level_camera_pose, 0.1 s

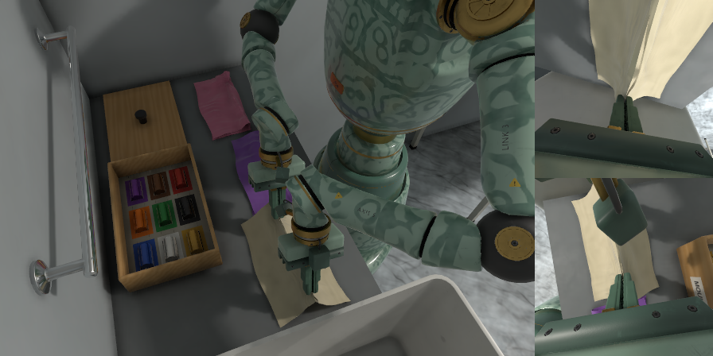R 19 710 427, 3 89 -45, -94 -12 -32, 2. L 79 707 259, 4 90 -44, 94 11 32, 3. Base. Camera 782, 0 81 59, 100 1 0
R505677357503589455406488468002 L520677315504590456594511532003 B500500500

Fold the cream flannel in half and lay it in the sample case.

R499670355494588452408477469000 L515670313495587452592523531000
